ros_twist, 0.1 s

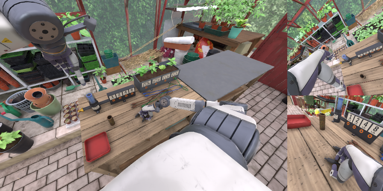R 386 -286 796, -16 39 -91, 93 37 0, 6, tips 18 31 106, 18 62 108, 6 43 74, -10 40 66, -22 39 59. L 518 -52 1228, 0 0 -100, -100 0 0, 96, tips 15 12 123, 21 -106 124, 4 -106 125, -13 -107 122, -28 -104 102. Base. Camera 111 -50 1452, 52 -43 -74, -63 -77 0

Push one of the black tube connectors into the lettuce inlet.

right_twist: {linear: {x: 0.000, y: 0.000, z: 0.000}, angular: {x: 0.00, y: 0.00, z: 0.00}}
right_gripper: {position: 0.005}
right_thumb: {thumb_x: 0.004, thumb_y: 0.027, thumb_z: -0.006}
right_index: {index_x: 0.006, index_y: -0.026, index_z: -0.001}
right_middle: {middle_x: 0.000, middle_y: 0.000, middle_z: 0.000}
right_ring: {ring_x: 0.000, ring_y: 0.000, ring_z: 0.000}
right_little: {little_x: 0.000, little_y: 0.000, little_z: 0.000}
left_twist: {linear: {x: 0.000, y: 0.000, z: 0.000}, angular: {x: 0.00, y: 0.00, z: 0.00}}
left_gripper: {position: 0.096}
left_thumb: {thumb_x: 0.000, thumb_y: 0.000, thumb_z: 0.000}
left_index: {index_x: 0.000, index_y: 0.000, index_z: 0.000}
left_middle: {middle_x: 0.000, middle_y: 0.000, middle_z: 0.000}
left_ring: {ring_x: 0.000, ring_y: 0.000, ring_z: 0.000}
left_little: {little_x: 0.000, little_y: 0.000, little_z: 0.000}
cmd_vel: {linear: {x: 0.000, y: 0.000}, angular: {z: 0.00}}
